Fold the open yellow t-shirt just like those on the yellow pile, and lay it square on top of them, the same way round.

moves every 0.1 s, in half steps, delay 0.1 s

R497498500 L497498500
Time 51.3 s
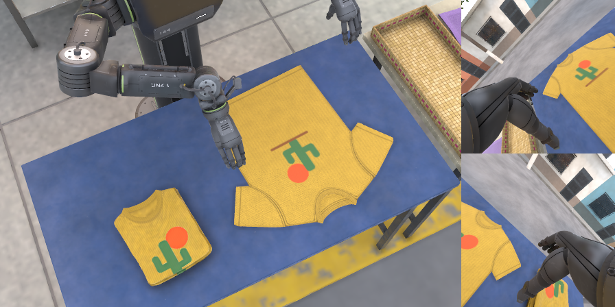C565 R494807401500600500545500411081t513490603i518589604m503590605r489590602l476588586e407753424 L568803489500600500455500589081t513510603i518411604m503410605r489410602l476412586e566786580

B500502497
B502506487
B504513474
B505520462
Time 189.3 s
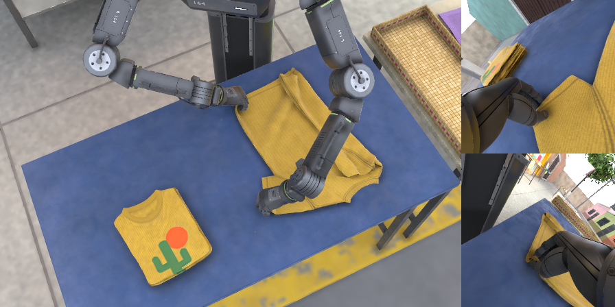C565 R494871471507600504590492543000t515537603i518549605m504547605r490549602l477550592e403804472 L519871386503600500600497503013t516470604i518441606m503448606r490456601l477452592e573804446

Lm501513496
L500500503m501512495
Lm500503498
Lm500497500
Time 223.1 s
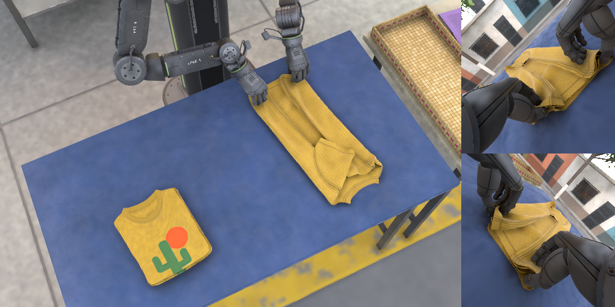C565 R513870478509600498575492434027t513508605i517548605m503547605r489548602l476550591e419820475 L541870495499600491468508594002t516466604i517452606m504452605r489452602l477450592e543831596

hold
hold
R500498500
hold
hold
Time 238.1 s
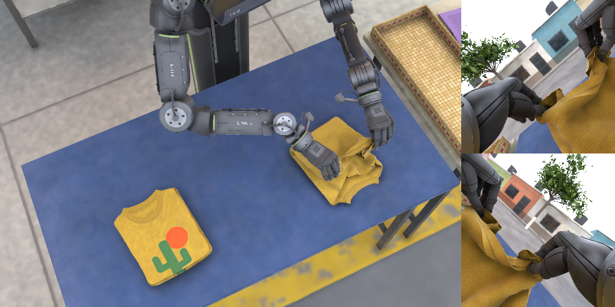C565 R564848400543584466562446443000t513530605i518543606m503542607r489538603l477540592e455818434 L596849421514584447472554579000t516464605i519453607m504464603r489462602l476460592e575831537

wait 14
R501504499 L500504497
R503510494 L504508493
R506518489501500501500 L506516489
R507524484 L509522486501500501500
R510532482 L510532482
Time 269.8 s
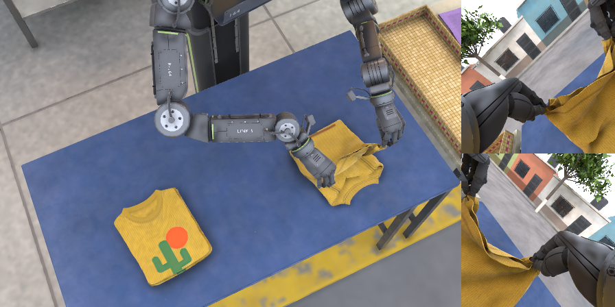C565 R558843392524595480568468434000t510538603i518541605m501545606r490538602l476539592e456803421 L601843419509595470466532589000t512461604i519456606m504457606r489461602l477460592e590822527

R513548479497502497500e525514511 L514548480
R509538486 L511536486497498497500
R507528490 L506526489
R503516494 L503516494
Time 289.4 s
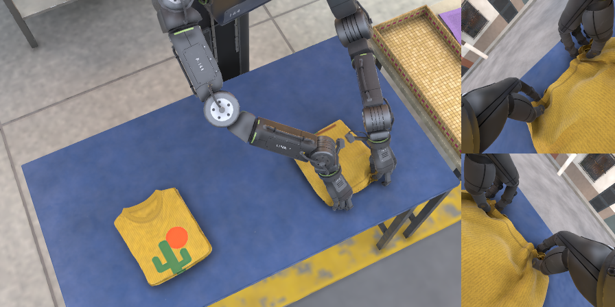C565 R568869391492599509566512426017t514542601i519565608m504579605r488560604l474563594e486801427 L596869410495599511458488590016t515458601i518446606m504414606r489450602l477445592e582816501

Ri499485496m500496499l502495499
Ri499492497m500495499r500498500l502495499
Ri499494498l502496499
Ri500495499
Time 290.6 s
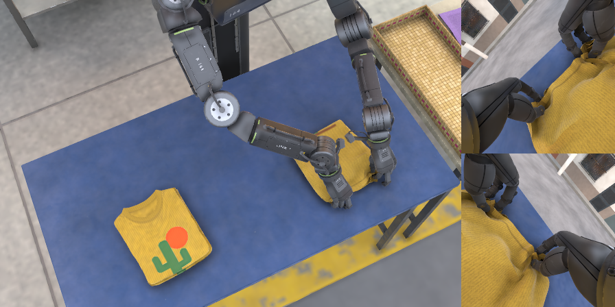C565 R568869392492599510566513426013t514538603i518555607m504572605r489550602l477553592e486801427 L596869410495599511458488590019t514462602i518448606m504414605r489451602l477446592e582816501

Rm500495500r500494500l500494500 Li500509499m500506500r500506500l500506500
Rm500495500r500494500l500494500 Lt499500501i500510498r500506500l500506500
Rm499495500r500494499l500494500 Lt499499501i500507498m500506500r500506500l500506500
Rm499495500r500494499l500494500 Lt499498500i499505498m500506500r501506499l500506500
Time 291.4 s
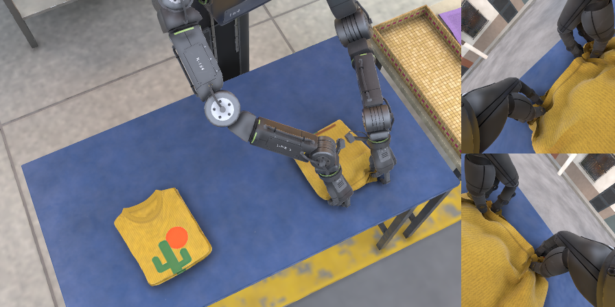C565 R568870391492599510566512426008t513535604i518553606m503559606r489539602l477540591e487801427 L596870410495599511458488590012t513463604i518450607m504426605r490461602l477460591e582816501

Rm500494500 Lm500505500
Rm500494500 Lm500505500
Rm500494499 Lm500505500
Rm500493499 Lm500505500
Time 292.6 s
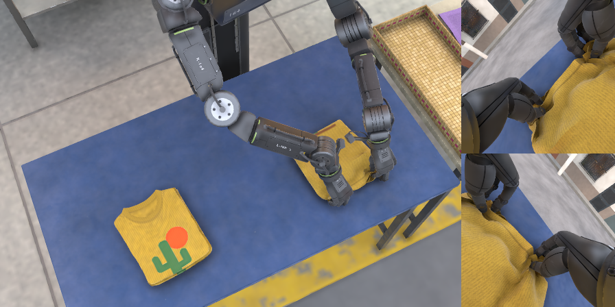C565 R568870391492599510566512426000t513536603i519549606m503549606r489542602l477544592e487801427 L596870410495599511458488590005t513463604i518451607m504442605r489461603l477460591e582816501

hold
R497502503 Lm500506500
Lm500506499
Rm500485493 L499502504m500507499
R499498504499500499500 L497500506499500499500t501491497i499510497m500504498r500495500l500495500
R499496504 L497498506t503475487i499519492m500508496
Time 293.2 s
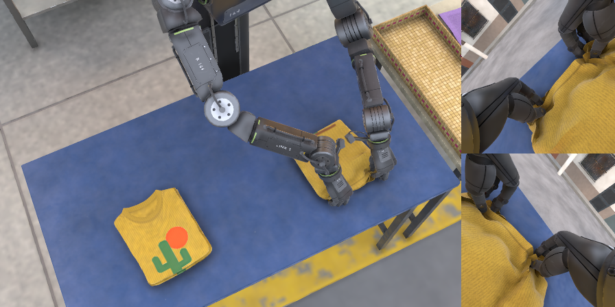C565 R568870391492599510566512426000t513537603i519550606m503549606r489542602l477544592e487801427 L596869410495599511458488590003t513464604i518452607m504446606r490461602l477460591e582816501

R500494506497500497500r500499500l500499500 L496494504t506463474i498527486m500512494
R499488504497500497500 L497488503496500499500t507461472i499528485m500512495
R497482506496498496500 L499482504494500497500m501512495
R497476506494498494500 L499478504493502496500t508464473
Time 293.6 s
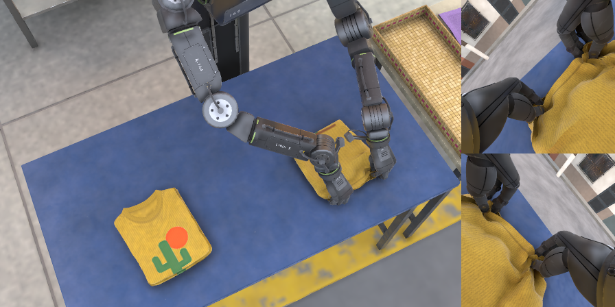C565 R568868392494599508566510426000t513537603i519550606m503548606r489541602l476543592e485802426 L596868410495599509458490590000t511460603i518452607m503446605r490457603l476455591e582816502

R497474506494498494500 L497474506493502496500t508466474r500501500
R496470504493498493500t506536474e479492484 L494470506490504496500
R494464506490496493500 L496464507487504496500
R493458507489496491500 L494458508487504496500
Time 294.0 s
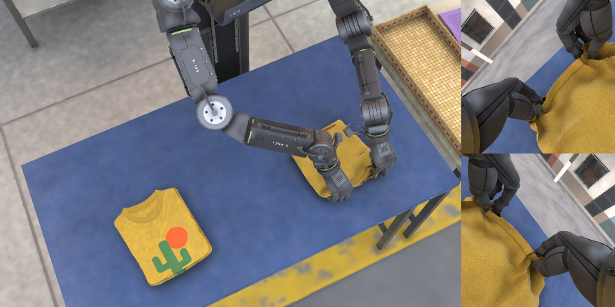C565 R568864392497600504567505426000t514537603i519550606m503547606r489541602l476543592e482801425 L596864410498600504459495591000t511458602i519452607m504446606r489457603l476455591e583818505

R493454510490496490500i497474487 L494454508486502494500
R494462508492498491500 L494462508490502496500
hold
R497490503t506536474
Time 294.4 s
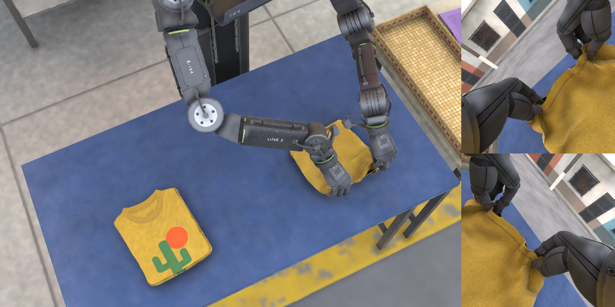C565 R567857393502600498569497427000t514538603i519550606m503547606r489541602l476543592e476800422 L595857411501600497460503592000t511458602i519452606m504446606r490457603l476455591e585819509

hold
hold
L499498501
hold
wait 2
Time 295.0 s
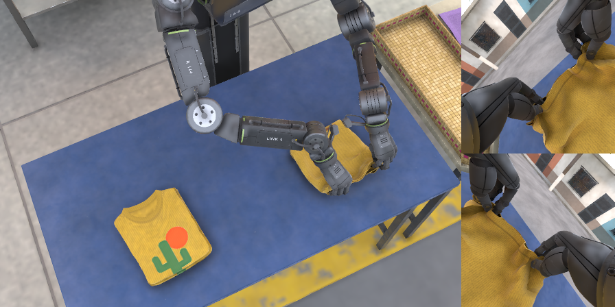C565 R567857393503600498569497427000t514538603i519550606m503547606r489541602l476543592e475800421 L595857411501600497461503592000t511458602i519452606m504446606r490457603l476455591e585819510

hold
hold
L499498501499500499500
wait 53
R497494503 L497492503
R497488506499500499500 L497486506499500499500
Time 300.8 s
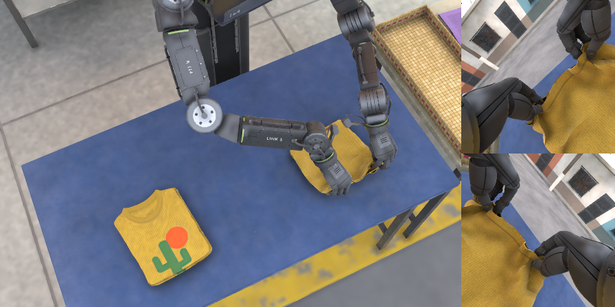C565 R567857393503600498569497427000t514538603i519550606m503547606r489541602l476543592e475800421 L595857411501600497461504592000t511458602i519452606m504446606r490457603l476455591e585819510

R494478508497498497500 L494478508496502499500
R490470513496498496500 L493472513494502497500
R489462517496498496500 L489462517493502499500
R486458520494498494500 L487456518492502497500
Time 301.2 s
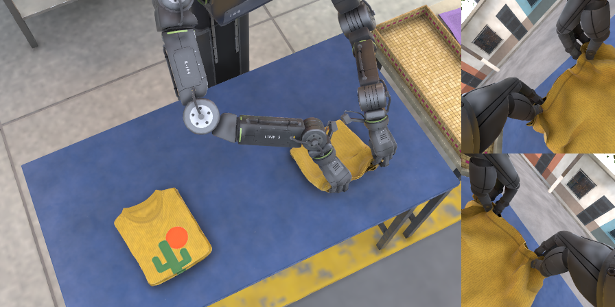C565 R566853395504600496569494428000t514538603i519550606m503547606r489541602l476543592e474800421 L594853413502600495461506592000t511458602i519452606m504446606r490457603l476455591e586820511

R484454521494496494500 L486454523492502497500
R484454524493496493500 L484454524492504497500
R484456524493496493500 L483456525493504496500e514498523
R483458525493498493500 L483458525493504496500
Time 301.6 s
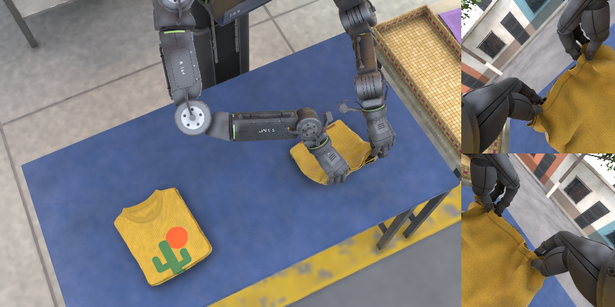C565 R564846398508599492570489430000t514538603i519550606m503547606r489541602l476543592e469799419 L592846416504599489463511592000t510458602i519452606m504446606r490457603l476455591e587820516

R481460527494498494500 L481460527492502497500
R479460530494498494500e475490491 L480462531492502497500
R477462534494498494500 L477462534492502497500
R476464535494498494500 L476464535492502497500
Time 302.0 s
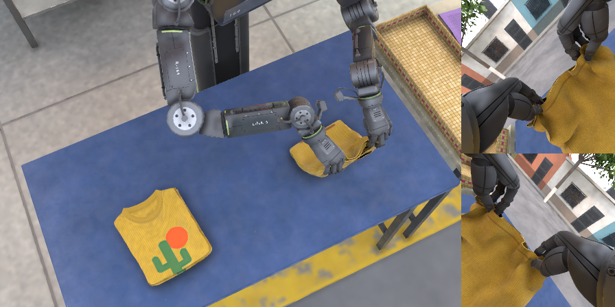C565 R561839402512599489571484431000t514538603i519550606m503547606r489541602l476543592e464798418 L589839420506599484465517592000t510457602i519453606m503446606r490457603l476455591e589821520

R474466537494498494500 L476466538492502497500
R474466537494498494500 L476466538492502497500
R476466538494496494500 L476466538493502496500
R476466538494496494500 L476466535493502496500
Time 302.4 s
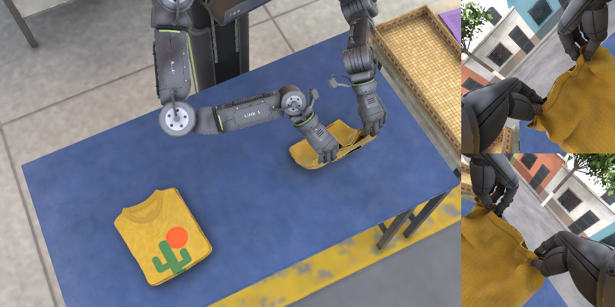C565 R557833408516598485571479433000t514538603i519550606m503547606r489541602l476543592e459798418 L585833426507598479466522591000t510457602i519453606m503446606r490457603l476455591e590822526

R477466534494498494500 L477464534492502497500
R479464530496498493500 L480464531492502497500
R481460527493498493500 L481460527492502497500
R483458525492498491500 L484458524490502496500
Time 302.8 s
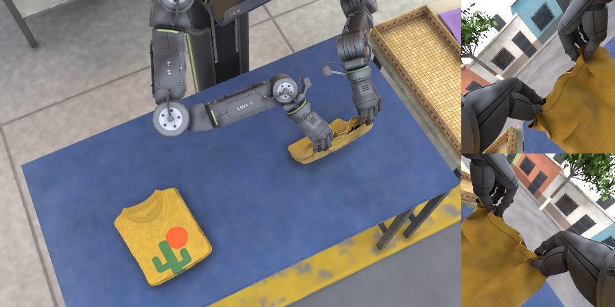C565 R554827413520596482571474434000t514539603i519550606m503547606r489541602l476543592e455797418 L582827432509596475468527591000t510457602i519453606m503446606r490457603l476455591e590822530

R484454524492498491500e487488493 L486454523489502497500
R484452521493498490500e487486493 L486452523487502496500
R487450518493498490500e490484493 L487450518487502496500
R491450514490498490500 L490450515487502496500
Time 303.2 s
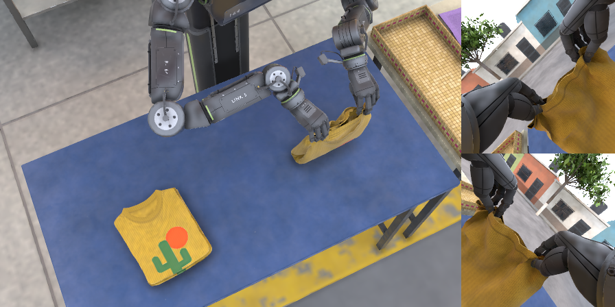C565 R551819417525594478570467437000t514539603i519551606m503547606r489541602l476543592e453796417 L580819435511594468469534589000t510457602i519453606m503446606r490457603l476455591e591822532

R493450507492498491500 L494452508490502496500
R499452501493498493500 L500454503492502497500
R503454494494500494500 L503454494492502497500
R507456490496500496500 L506454489
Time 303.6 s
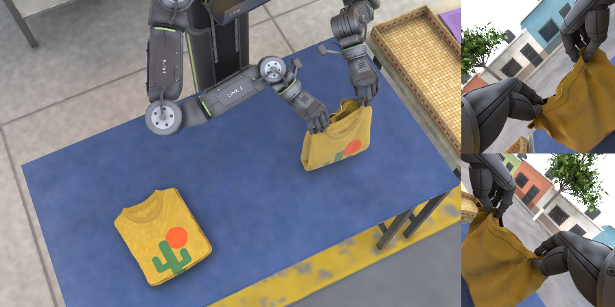C565 R551811418530592474569460439000t514539603i519551606m503547606r489541602l476543592e452794416 L579811436512592462471540587000t510457602i519453606m503446606r490457603l476455591e592821532

R511456483496500496500 L511456483493500499500
R514456477496500496500 L516458479494500497500
R517462475496500496500 L517462475494500497500
R516468476496500496500l500499500 L517466475494500497500
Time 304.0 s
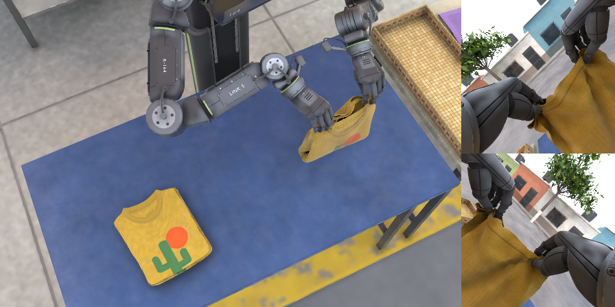C565 R553804415532591472568458440000t514539603i519551606m503547606r489541602l476543592e453791414 L581804433513590459472543586000t510457602i519453606m503446606r490457603l476455591e593819527

R513474479 L514474480
R510482485499500496500 L510480485
R506488492 L506488492497500500500
Ri497472486
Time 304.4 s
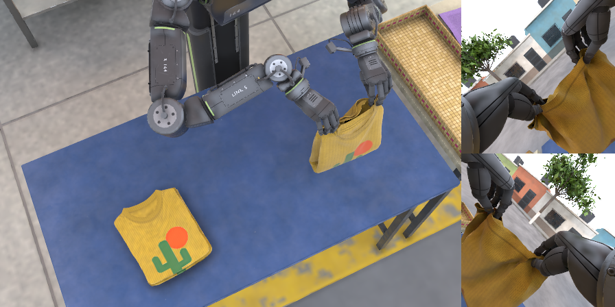C565 R556800411534590471567455441000t514539603i519551606m503547606r489541602l476542592e455789413 L584800429514589458472545585000t510457602i519453606m503446606r490457603l476455591e595817523

R500496500
Rr500499500
Rm502486493
hold
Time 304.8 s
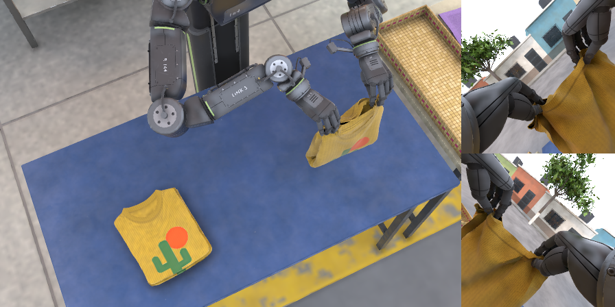C565 R556799410534589471567455441000t514539603i518551606m503547606r489541602l476542592e455789413 L584800428514589457472545585000t510457602i519453606m503446606r490457603l476455591e595817523

Rm500486492
hold
hold
hold
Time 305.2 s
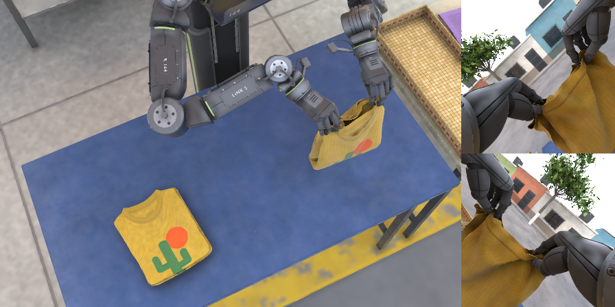C565 R556799410534589471567455441000t516539603i519551607m507548606r489540602l476542592e455789413 L584800428514589457472545585000t510457602i519453606m503446606r490457603l476455591e595817523

hold
hold
hold
hold
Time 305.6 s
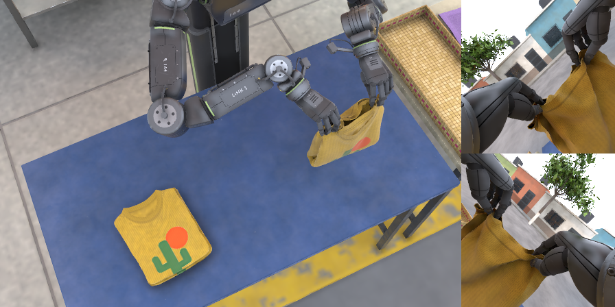C565 R556799410534589471567455441000t516539603i519551607m507548606r489540602l476542592e455789413 L584800428514589457472545585000t510457602i519453606m503446606r490457603l476455591e595817523

hold
hold
hold
hold
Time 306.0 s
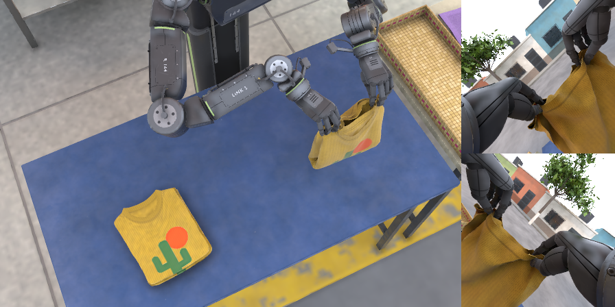C565 R556799410534589471567455441000t516539603i519551607m507548606r489540602l476542592e455789413 L584800428514589457472545585000t510457602i519453606m503446606r490457603l476455591e595817523

hold
hold
hold
B499497499
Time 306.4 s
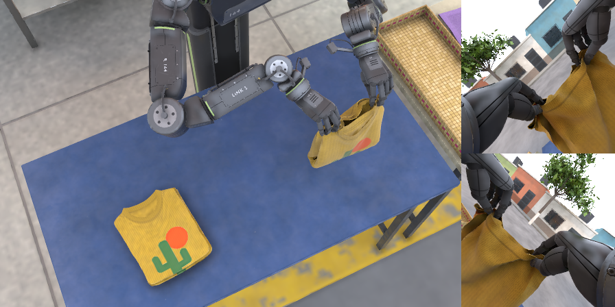C565 R556799410534589471567455441000t516539603i519551607m507548606r489540602l476542592e455789413 L584800428514589457472545585000t510457602i519453606m503446606r490457603l476455591e595817523

B498490498
B495480497
B493470495
B490461493
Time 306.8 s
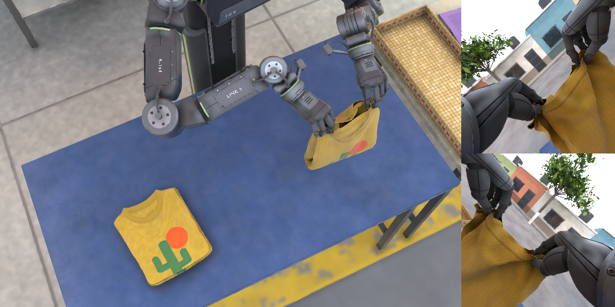C565 R551800409534589470566455440000t516539603i519551607m507548606r489540602l476542592e450789412 L579800426513589457473545585000t510457602i519453606m503446606r490457603l476455591e591817521

B489453491
B487446490
B485440489
B484436488
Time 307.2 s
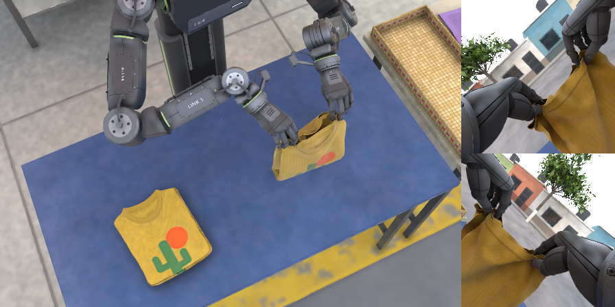C565 R526800400533589469565455438000t516539603i519551607m507548606r489540602l476542592e428789407 L554800417512589456475545586000t510457602i519453606m503446606r490457603l476455591e571817512

B484434488
B484434488
B484434488
B484436488
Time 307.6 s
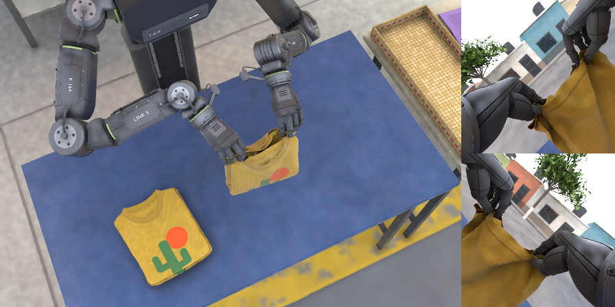C565 R493799390532589468562455436000t516539603i519551607m507548606r489540602l476542592e397789401 L522800406511589456478545586000t510457602i519453606m503446606r490457603l476455591e543817501

B485440489
B486446490
B488453491
R504498504499500501500 B490460492
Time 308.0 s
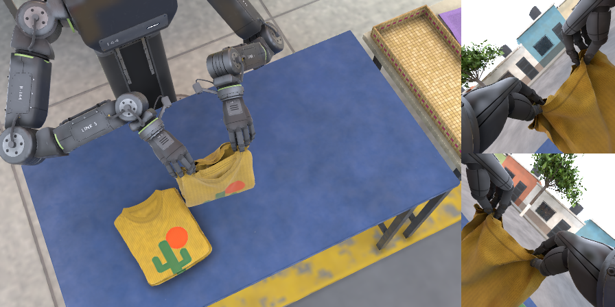C565 R463799382531589467560455434000t516539603i519551607m507548606r489540602l476542592e367789396 L493800397510589456481545587000t510457602i519453606m503446606r490457603l476455591e517817491

B493469494
B495478496
B497489498
hold
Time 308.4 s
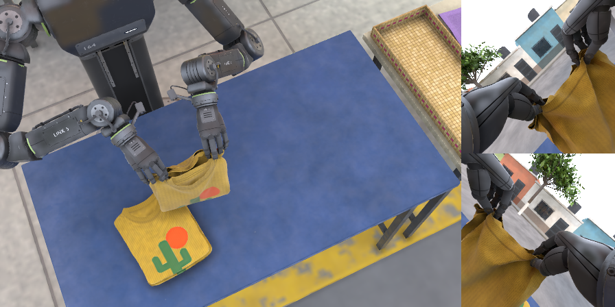C565 R449799379531589467559455433000t516539603i519551607m507548606r489540602l476542592e351789394 L479800393509589456482545587000t510457602i519453606m503446606r490457603l476455591e502817486

hold
hold
hold
hold
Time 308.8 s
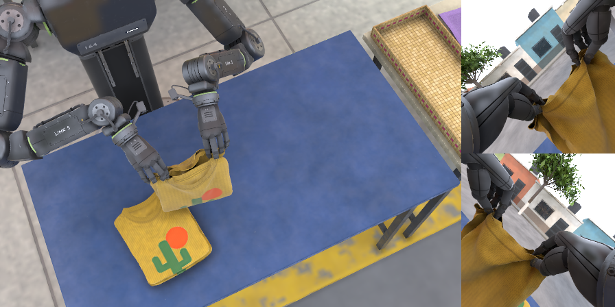C565 R450799379530589466559455433000t516539603i519551607m507548606r489540602l476542592e350789394 L480800394509589455482545587000t510457602i519454606m503446606r490457603l476455591e502817486

hold
hold
hold
hold
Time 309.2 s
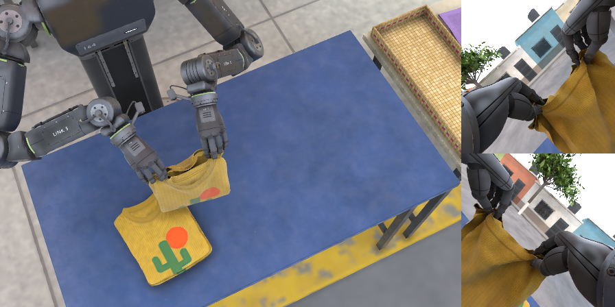C565 R449799379530589466559455433000t516539603i519551607m507548606r489540602l476542592e350789394 L480800394509589455482545587000t510457602i519453606m503446606r490457603l476455591e502817486

hold
hold
hold
hold
hold
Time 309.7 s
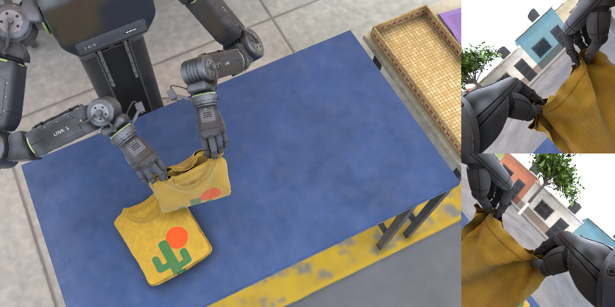C565 R450799379530589466559455433000t516539603i519551607m507548606r489540602l476542592e350789394 L480800394509589455482545587000t510457602i519454606m503446606r490457603l476455591e501817486

hold
hold
hold
R497498497 L497498497
R496500490 L496498490
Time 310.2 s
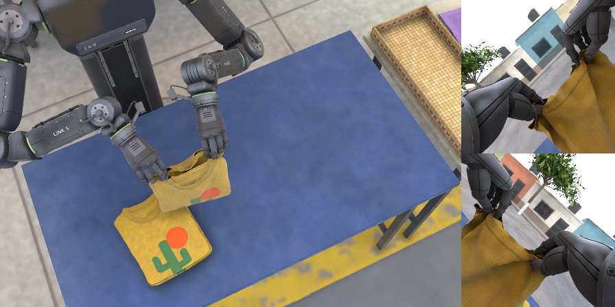C565 R450799379530589466559455433000t516539603i519551607m507548606r489540602l476542592e350789394 L480800394509589455482545587000t510457602i519454606m503446606r490457603l476455591e501817486

R494500480 L494500480
R493500470 L492500472500498500500
R492500460501498501500 L492500463
R490500453 L489500457501498501500
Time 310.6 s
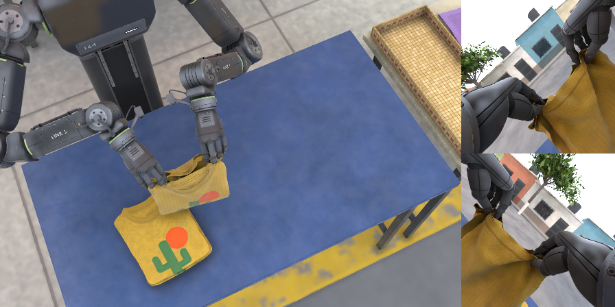C565 R449800375530589467559455433000t516539603i519551607m507548606r489540602l476542592e348788394 L479800390509589456482545587000t510457602i519454606m503446606r490457603l476455591e500817483

R490500450 L489500452
R490500450501498501500 L488500450501498499500
R489500449 L489500452501498499500
R489500449 L489500452
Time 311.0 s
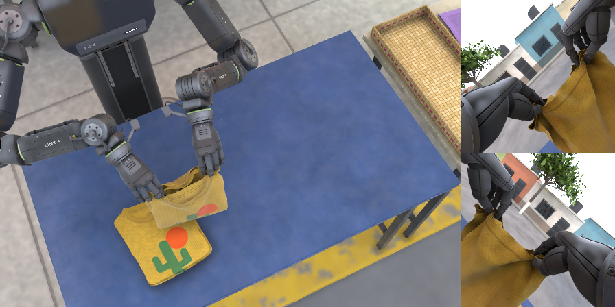C565 R447800367530590468561456434000t516539603i519551607m507548606r489540602l476542592e346787394 L477800381509590457481544588000t510457602i519454606m503446606r490457603l476455591e497816476

R489500449500498500500 L489500452500498500500
R489500449 L489500452
R489500449501498501500 L489500452501498501500
R489500449e497482494 L489500452
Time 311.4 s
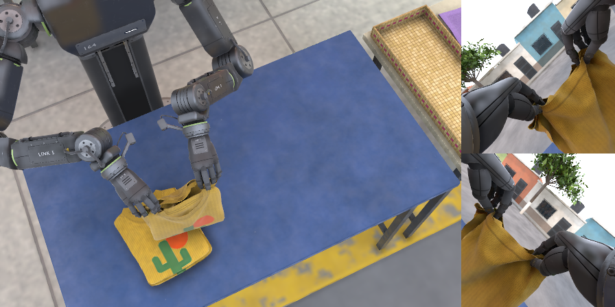C565 R446800357530590469562457434000t516539603i519551607m507548606r489540602l476542592e344785394 L475801373510590458480543588000t510457602i519454606m503446606r490457603l476455591e494814469

R490500450 L489500452500498500500
R490500450500498500500 L489500452500498500500e493472462
R490500450500498500500 L489500452500498500500e503464463
R490500448501498501500 L489500452e510456462
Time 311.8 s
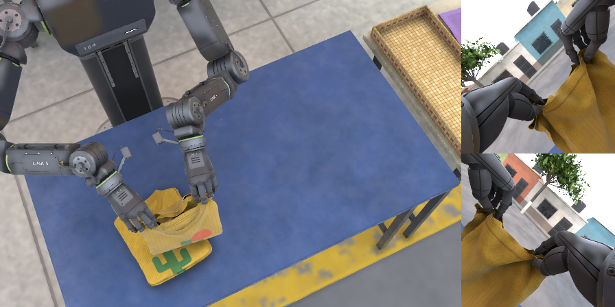C565 R444801348530591470563458435000t516539603i519551607m507548606r489540602l476542592e343782393 L473801364510591459479542588000t510457602i519454606m503446606r490457603l476455591e491811463

R490500448 L490500450501498501500e509454463
R492500449 L490500450e507452462
R490500450500498500500 L492500452500498500500e502454462
R490500453501498501500 L492500455500498500500e492460463
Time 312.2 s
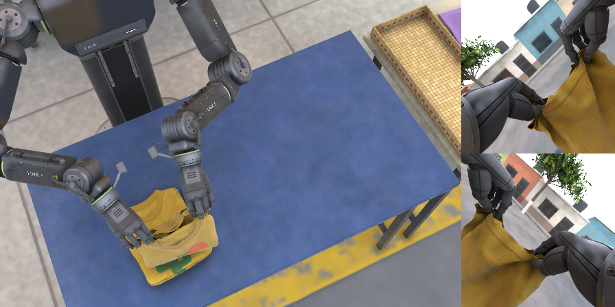C565 R442801339529591471563459435000t516539603i519551607m507548606r489540602l476542592e344780392 L471802355510591460478541588000t510457602i519454606m503446606r490457603l476455591e492803457

R490498456 L490498459500498500500
R493498462 L492498466
R495500472 L493498473500498500500
R497498480 L496498482
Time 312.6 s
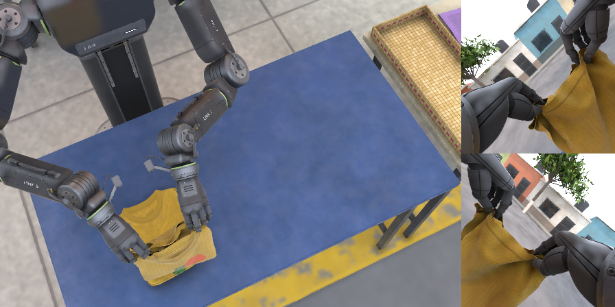C565 R441802331529592472564460435000t516539603i519551607m507548606r489540602l476542592e345778391 L470802348510591460477541588000t510457602i519454606m503446606r490457603l476455591e490798451

R499498490 L499498490
R500498497499498501500
hold
hold
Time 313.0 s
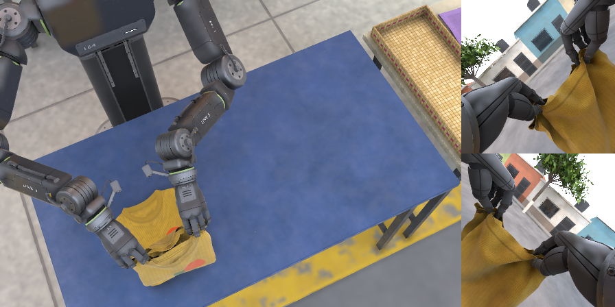C565 R440802329529592472565460435000t516539603i519551607m507548606r489540602l476542592e346778391 L470802345511591461476541588000t510457602i519454606m503446606r490457603l476455591e488797449

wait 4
R500498506 L501498504
hold
hold
hold
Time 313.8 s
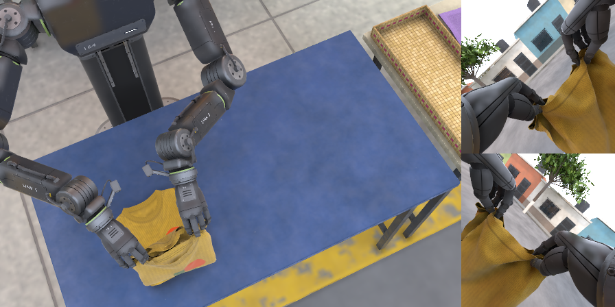C565 R440802329529592472565460436000t516539603i519551607m507548606r489540602l476542592e346778391 L470802345511591461476541588000t510457602i519454606m503446606r490457603l476455591e488797449

R503498503
R503498500500498500500 L501498504500498500500
R504496499500496500500 L500498506500496500500
R506496497500494500500 L500498506500494500500
R507498499500492500500 L499498507500492500500
R509500497500490500500 L500498508500490500500
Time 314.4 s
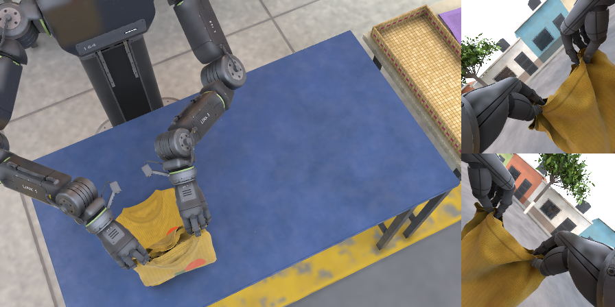C565 R441802328529592472566460437000t516539603i519551607m507548606r489540602l476542592e346777391 L470802346511591461475541588000t510457602i519454606m503446606r490457603l476455591e488797449

R509500497500488500500 L500498508500488500500
R509500497500488500500 L501500507500488500500
R506498497500490500500 L501500507500488500500
R506498497499490499500 L499502507500488500500
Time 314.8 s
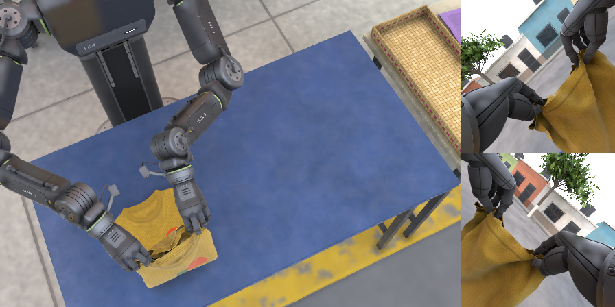C565 R442802327531592475570460441000t516539603i519551607m507548606r489540602l476542592e348777390 L470802346514591462469541586000t510457602i519454606m503446606r490457603l476455591e486797449

R504504499499490499500 L499504507500490500500
R504510501500492500500 L499510507500492500500
R504516501500494500500 L500516506500494500500
R504518501500494500500 L500520506500494500500
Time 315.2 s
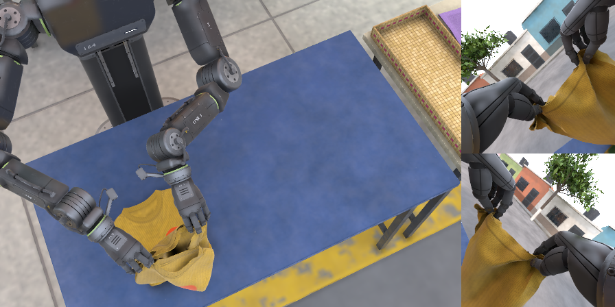C565 R443803327533591476573460445000t516539603i519551607m507548606r489540602l476542592e349776390 L470803347516591463464541584000t510457602i519454606m503446606r490457603l476455591e485798449

R503518503 L500518506
R501514504 L500514506500496500500
R501508504
hold
